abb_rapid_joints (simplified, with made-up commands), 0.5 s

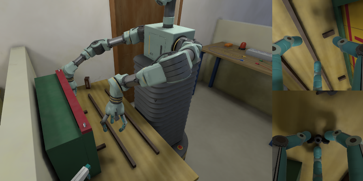R joints 71 37 -100 48 109 -71 -129, 607 -399 18, 8 -3 -100, -95 31 -8, 33, tips 0 -24 146, 21 12 146, -22 12 146. L joints 104 36 -126 107 98 -68 -78, 521 206 164, 20 3 -98, 97 15 21, 69, tips 0 42 146, 37 -21 146, -37 -21 147. Torso joints 334. Base. Camera 729 764 764, -44 -71 -55, -85 53 0
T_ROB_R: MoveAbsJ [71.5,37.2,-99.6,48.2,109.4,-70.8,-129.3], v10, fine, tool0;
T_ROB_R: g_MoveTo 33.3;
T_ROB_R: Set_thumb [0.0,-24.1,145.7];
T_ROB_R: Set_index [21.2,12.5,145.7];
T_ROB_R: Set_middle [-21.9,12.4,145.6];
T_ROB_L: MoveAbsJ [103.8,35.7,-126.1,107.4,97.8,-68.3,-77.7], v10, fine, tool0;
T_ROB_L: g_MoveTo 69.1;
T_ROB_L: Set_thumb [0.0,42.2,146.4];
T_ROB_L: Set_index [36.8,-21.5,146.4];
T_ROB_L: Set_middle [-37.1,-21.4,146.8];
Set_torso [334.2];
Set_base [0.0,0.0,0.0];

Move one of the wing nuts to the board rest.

T_ROB_R: MoveAbsJ [70.9,36.6,-99.5,47.3,109.0,-70.3,-129.6], v10, fine, tool0;
T_ROB_R: g_MoveTo 36.8;
T_ROB_R: Set_thumb [0.0,-26.2,146.7];
T_ROB_R: Set_index [23.3,13.3,146.7];
T_ROB_R: Set_middle [-22.8,13.3,146.8];
T_ROB_L: MoveAbsJ [103.8,35.7,-126.1,107.3,97.8,-68.3,-77.7], v10, fine, tool0;
T_ROB_L: Set_thumb [0.0,42.9,146.7];
T_ROB_L: Set_index [37.0,-21.3,146.4];
T_ROB_L: Set_middle [-37.8,-21.4,146.5];
Set_base [0.1,0.0,0.0];
